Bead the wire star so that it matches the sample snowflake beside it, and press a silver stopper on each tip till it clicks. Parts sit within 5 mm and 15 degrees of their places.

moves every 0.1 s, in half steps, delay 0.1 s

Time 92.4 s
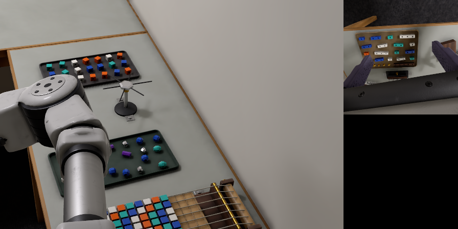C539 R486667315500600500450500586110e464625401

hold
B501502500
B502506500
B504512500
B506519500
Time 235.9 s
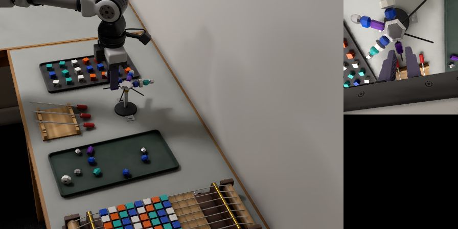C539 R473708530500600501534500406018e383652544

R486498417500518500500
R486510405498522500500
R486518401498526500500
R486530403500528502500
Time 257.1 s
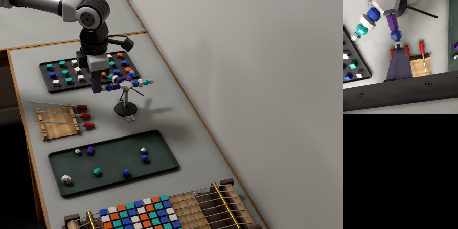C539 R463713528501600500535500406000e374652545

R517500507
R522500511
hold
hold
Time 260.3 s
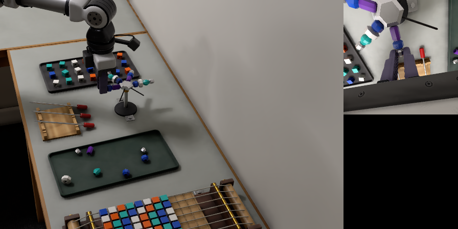C539 R466713529501600500535500406012e377652545

hold
hold
R496500499500500502510
R496500499500500502506
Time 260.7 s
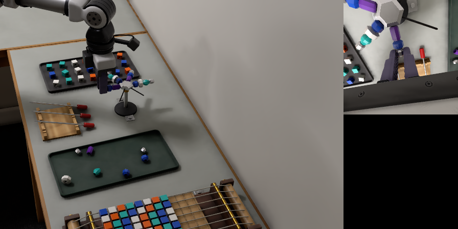C539 R466713529501600500535500406012e377652545

hold
hold
hold
hold
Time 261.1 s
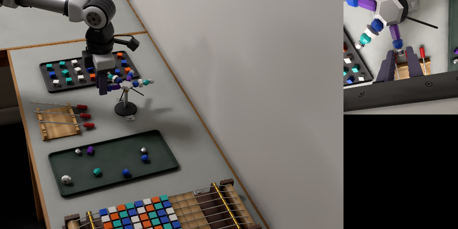C539 R466713529500600500535500406022e377652545

R500500500
hold
R500490500
R500474500
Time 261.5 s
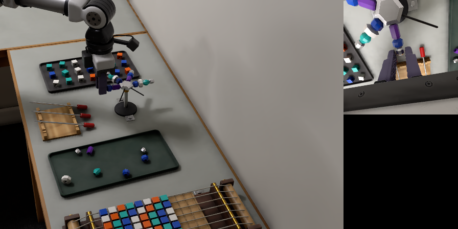C539 R466713529500600500535500406018e377652545

R504466489500496500500
R510470472500488500500e514490498
R519482446500476500505e530498497
R531494420498460500500
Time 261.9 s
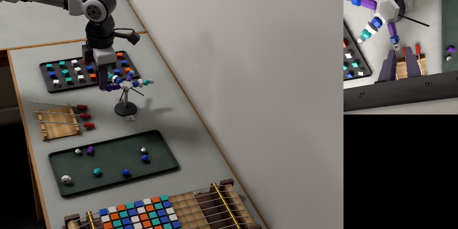C539 R467707526501600500539500408018e378649544

R539504402498448500500
R538518398500440500500
R538526400500436500500
R538534400500432500500
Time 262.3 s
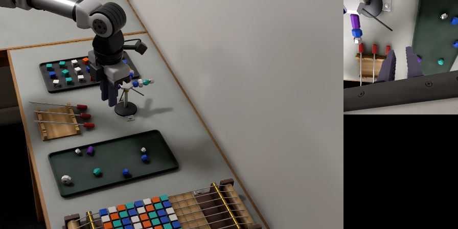C539 R474707507500600500569500428023e391649542

R537540403500432498500
R537542405498434498500
R534542411498442500500
R530544422500452500500e560534468
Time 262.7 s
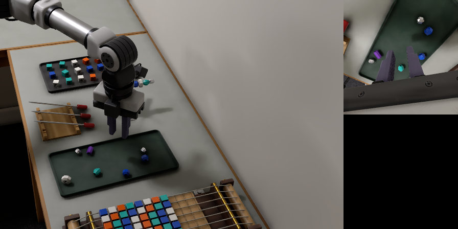C539 R482717483500600500597500475023e411653534

R521538444500466500500e542530475
R513530465500478500500
R506518485500488500500
R501506496
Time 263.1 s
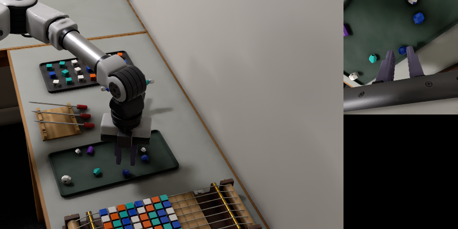C539 R486724472500600501600500497023e417658530

hold
R500500500
hold
R500508500
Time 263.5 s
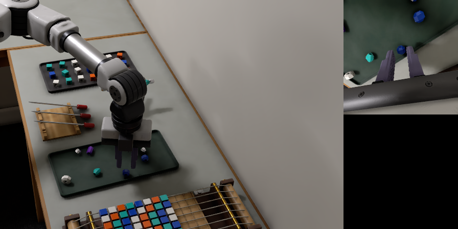C539 R486725472500600500600500499023e418658530

R500518500500500498500
R500526500
R500526500498498500500
R500520500
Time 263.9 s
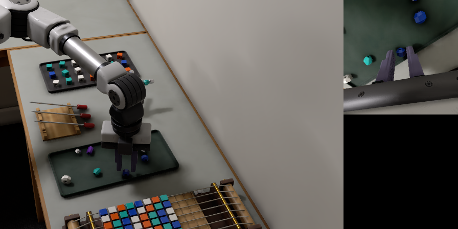C539 R486728472501600500600499498023e417660530

R500512500500500500500
R500506500
hold
hold
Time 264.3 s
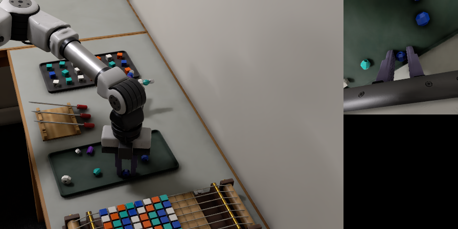C539 R486731472500600500600500499023e417662529

R500500500500500500477
hold
hold
hold
hold
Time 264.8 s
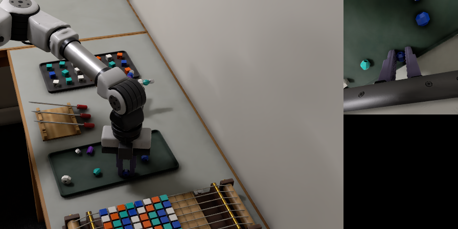C539 R486731472500600500600500499016e417662529

hold
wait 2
R500486500
R500470500
R497454509
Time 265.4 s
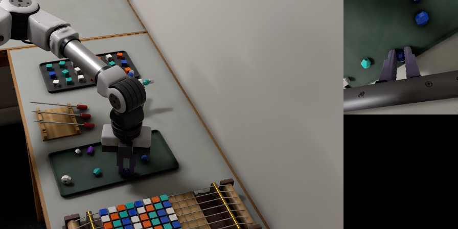C539 R486728472500600500600500499016e417660530

R494444523500502500500
R486454551500506500500
R478470577500510502500
R475478591500514502500
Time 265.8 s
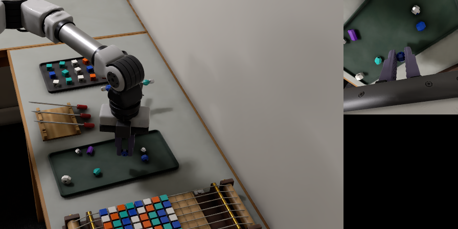C539 R484719482500600500600500495016e410655534

R475478593500516500500
R475480593500516500500
R477482591500512500500
R485488584502508500500
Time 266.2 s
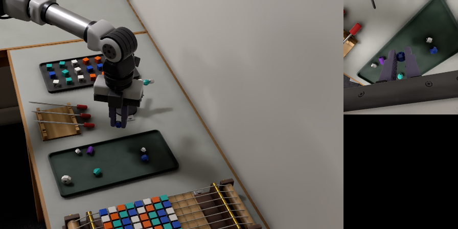C539 R479715500500600499599500485016e400652539

R495492570502504500500
R502496548e487506504
R503500530e494508503
R502502514
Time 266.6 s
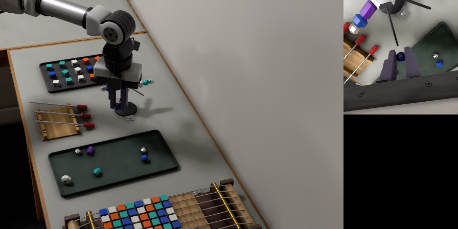C539 R478713513500600500598500482016e393651542

R501500504
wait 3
R500500502
R501500506
R500500512
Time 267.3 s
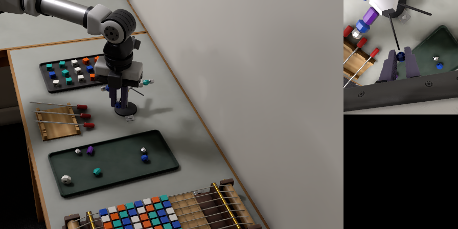C539 R479713514500600500598500482016e392652542

R500500514500498502500
R503500520
R504500526500500500500
R505500532
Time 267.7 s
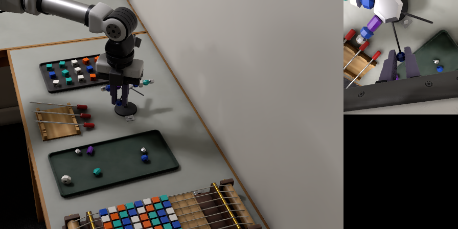C539 R479713518499600500599501483016e392652542

R506500536
R506500534
R505500528500500500510
R503500516500500500506
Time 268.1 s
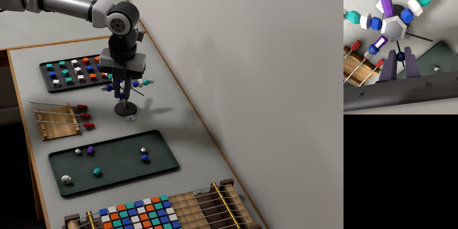C539 R480713525500600500598500483016e392652542

R501500506
R500500502
hold
hold
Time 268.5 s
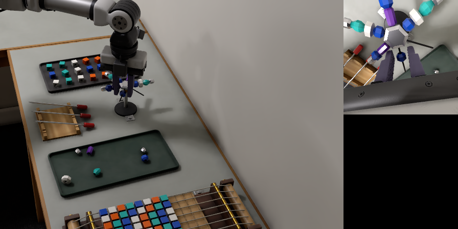C539 R481713527500600500598500483025e392652542

hold
hold
hold
hold
